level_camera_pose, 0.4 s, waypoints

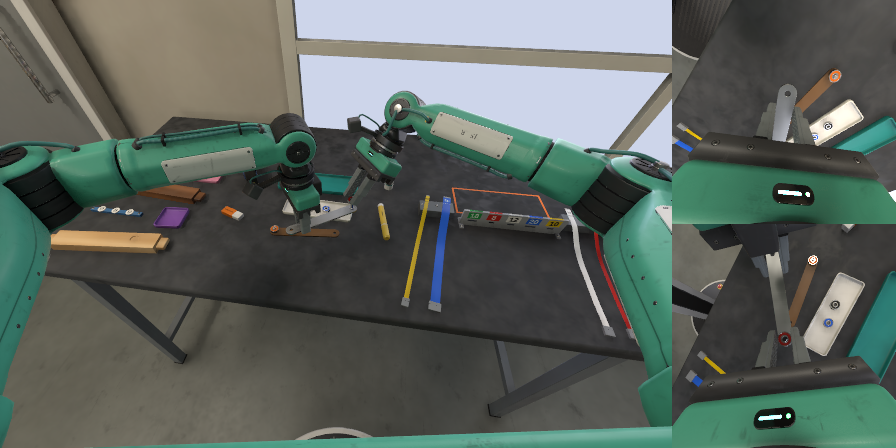R 38 443 499, -49 83 -26, -45 1 89, 21. L -75 472 440, 0 100 0, -45 0 89, 24. Camera 564, 0 73 68, 100 0 0
R510611375451583474455501589021 L481618360500600500455500589024

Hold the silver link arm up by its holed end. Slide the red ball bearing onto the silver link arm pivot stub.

R510612375451583474455501590000 L482618360500600501455499589000
